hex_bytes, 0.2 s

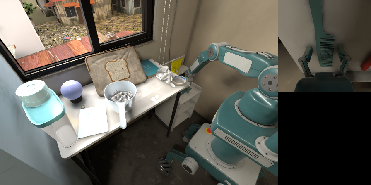R 420 863 923, 0 100 1, -59 0 81, 56. Base. Camera 1311, -1 69 72, 100 2 0

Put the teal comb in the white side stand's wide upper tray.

7FD7FA77D800800800328800800800
